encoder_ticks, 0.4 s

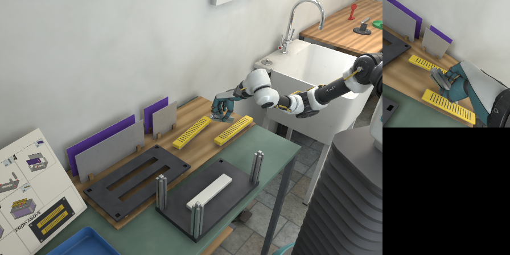R joints 6 38 123 6 -101 69, 424 -430 992, 14 3 -99, 52 -85 5, 19, tips 16 30 124, 21 64 125, 4 62 125, -12 60 122, -27 60 109. Torso joints 380. Base. Camera 905 555 1742, -28 -75 -60, -95 32 4
2114,2483,3447,2119,896,2837,19,16,30,124,21,64,125,4,62,125,-12,60,122,-27,60,109,380,0,0,2048

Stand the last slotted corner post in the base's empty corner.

1962,2595,3540,2163,1107,3098,4,15,46,119,21,55,122,4,58,123,-12,56,121,-27,61,109,380,0,0,2048
